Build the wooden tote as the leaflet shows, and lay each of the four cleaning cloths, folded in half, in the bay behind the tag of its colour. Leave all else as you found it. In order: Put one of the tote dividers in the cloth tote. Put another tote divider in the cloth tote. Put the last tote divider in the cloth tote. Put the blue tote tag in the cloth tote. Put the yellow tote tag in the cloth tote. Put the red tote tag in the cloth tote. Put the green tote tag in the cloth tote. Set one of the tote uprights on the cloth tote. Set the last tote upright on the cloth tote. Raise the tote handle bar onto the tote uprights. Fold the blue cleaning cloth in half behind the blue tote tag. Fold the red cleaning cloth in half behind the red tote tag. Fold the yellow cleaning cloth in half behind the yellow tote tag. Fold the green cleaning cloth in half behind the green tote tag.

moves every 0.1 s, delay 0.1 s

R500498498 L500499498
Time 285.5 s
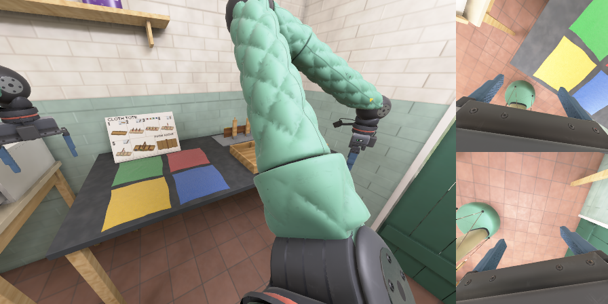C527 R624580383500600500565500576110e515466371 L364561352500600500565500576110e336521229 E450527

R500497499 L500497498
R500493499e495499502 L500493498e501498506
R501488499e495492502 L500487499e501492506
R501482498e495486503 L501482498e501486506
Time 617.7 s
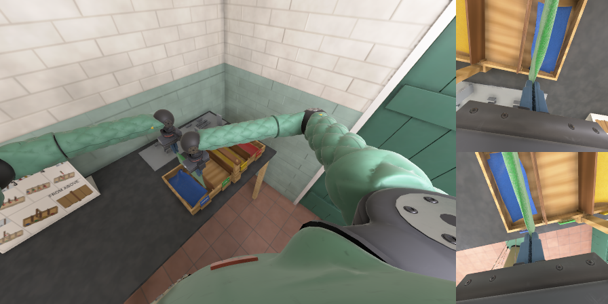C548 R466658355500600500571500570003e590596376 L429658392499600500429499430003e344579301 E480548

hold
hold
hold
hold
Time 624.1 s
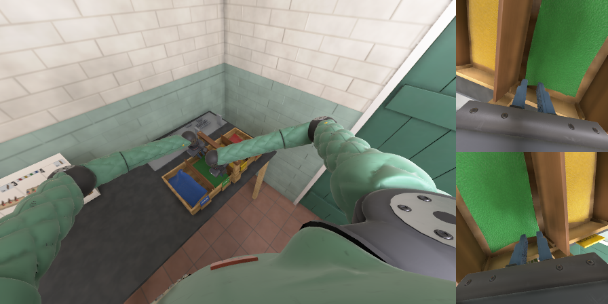C548 R493699384520596520568471568023e600602370 L456700421521596521433529432020e371608313 E480548

R491473490499500501500e495491505 L491472490
R491470489499500501503e495489506 L492470490499500501506
R490467489498500502500e496489506 L490467489498500502500
R490466489497500503504 L490465489497500503504
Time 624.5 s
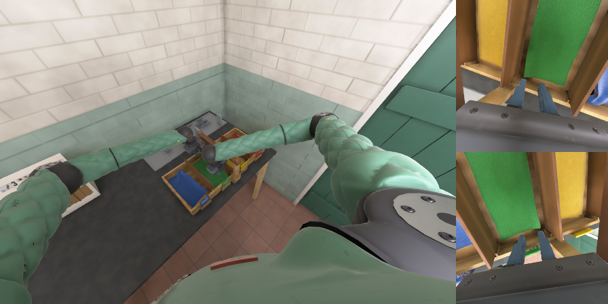C548 R490690381519596519568473568026e600598372 L453690418519596519432527432026e366603312 E480548

R490464490495500504500 L490464489495500504500
R490462490494500505504 L490463490494501505504
R491463490494500506500 L492463490494501506500
R492466490495500505503e503488503 L492465490494500506503
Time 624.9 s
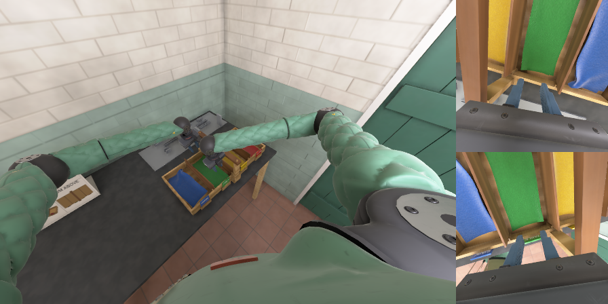C548 R487675377512598512569483570034e603594373 L449675414513598513430518431034e362594312 E480548

R492468491495500505500 L492467491494500505500
R492472492495500504500 L492471492495500504500
R493477493496500504500 L493476493496500504500
R495481494497500503503 L495481494497500504503
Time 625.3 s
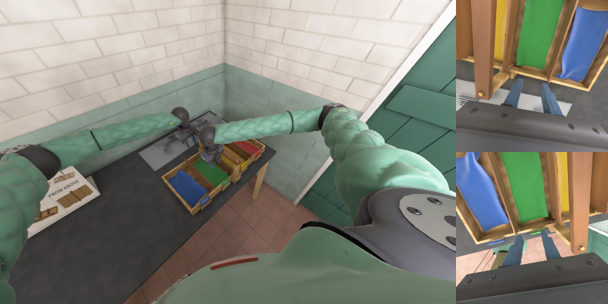C548 R484663374505600506570492571037e605589373 L446663411506600506430508430037e360586314 E480548

R497486495498500502500 L497486495497500502500
R497489496498500501500 L498489496498500501500
L498494497499500501500
hold
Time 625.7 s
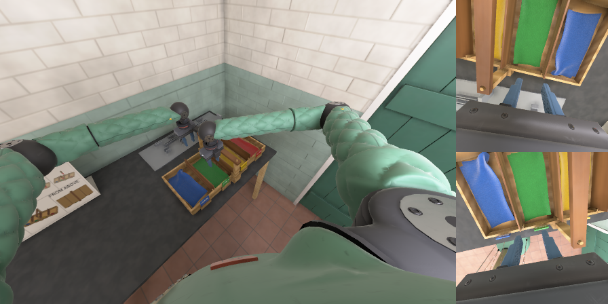C548 R482658373503600503570496571040e606588373 L445658410503600503429504429040e359582315 E480548

hold
hold
R500495498 L499494496500500500503
R501492497500501501505 L497489494500500500506
R502488495 L496483491
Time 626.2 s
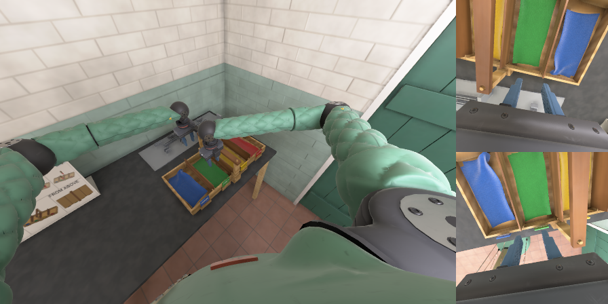C549 R482657372503600502570497571040e606588373 L445657409502600502429503429040e359581315 E480548

R502486494500500500509 L495479488500500501507
R502481493499500500500 L494474485499500501500e494488498
R502479493499500501505 L492471482498501501508e492485497
R504476492 L490468478
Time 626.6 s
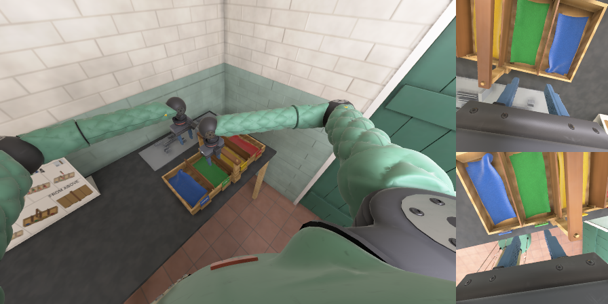C548 R484651371501600502571498570054e608586373 L443649404501600502429502429060e355577313 E480548

R505475491499500501506e503489501 L488468475499500501505
R506473490 L486471470499500501500
R506474489499501500506 L485476467499500500505
R508476489 L483482463
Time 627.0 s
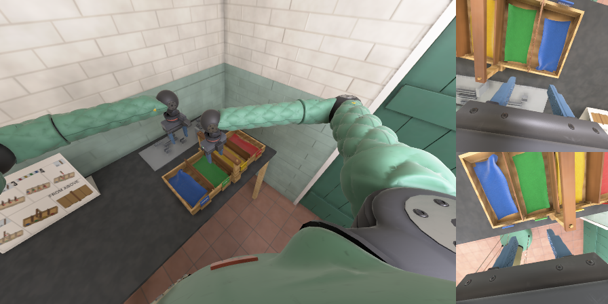C548 R486640367500600500571500570066e612580373 L437636392500600501429500430070e345569305 E480548

R509476489500500500506 L482484462500500500505
R511477489 L482485461
R512478489500500500506 L483484462499500500505
R514479489 L483484462499500500500
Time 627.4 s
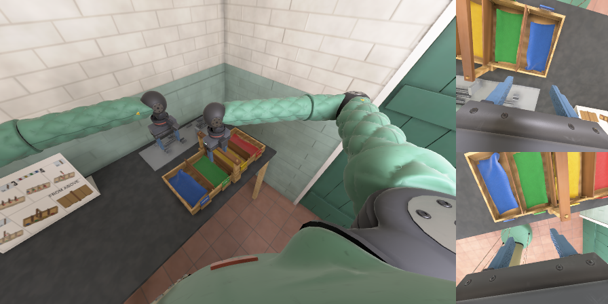C548 R490632364500600501571500570078e615577372 L431631379500600501429501430080e337567297 E480548

R514479488499500500505 L483485463500500500504
R512480489 L485487465
R511482490500500500504 L486488468499500500503e485493478
R510485491 L487489472
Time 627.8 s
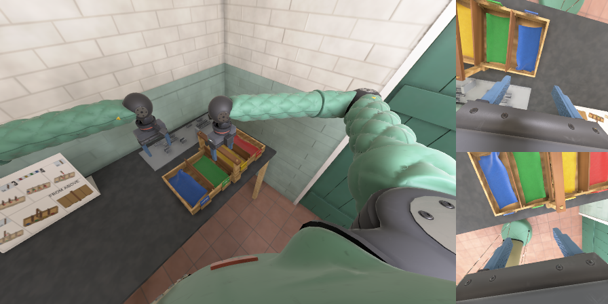C548 R495624360499600500571501570087e621573370 L424625366500600501429501430087e328565285 E480548

R509487492 L488490475
R507489494e503494499 L491492480
R506490495500500500503e502494499 L493493484
R504492495e500496500 L495494487
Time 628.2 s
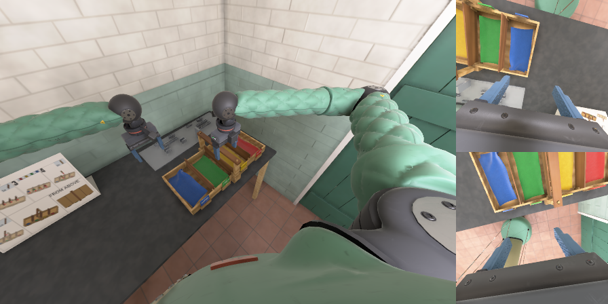C548 R499620358500600500571500570090e624570369 L420622357500600500429500430087e323562277 E480548

R503494496 L496496491500500500503
L499497495
L500498497
hold
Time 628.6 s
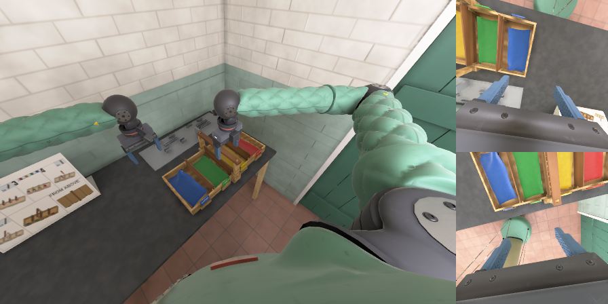C548 R500618357499600500571500570090e625569369 L419621354500600500429500430090e321561273 E480548

hold
hold
hold
hold
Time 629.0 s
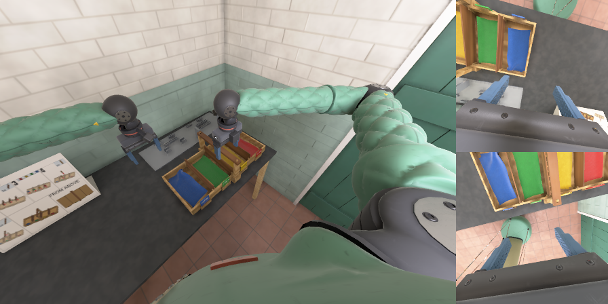C548 R500618357499600500571500570090e625569369 L419621354500600500429500430090e321561273 E480548

hold
hold
hold
hold
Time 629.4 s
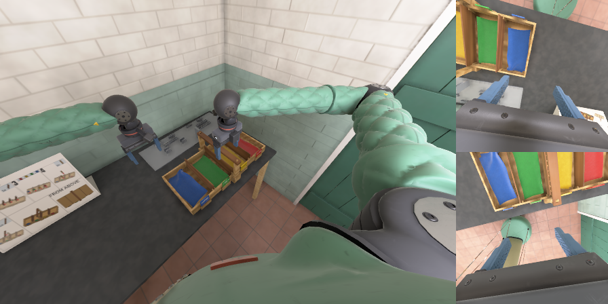C548 R500618357499600500571500570090e625569369 L419621354500600500429500430090e321561273 E480548

done
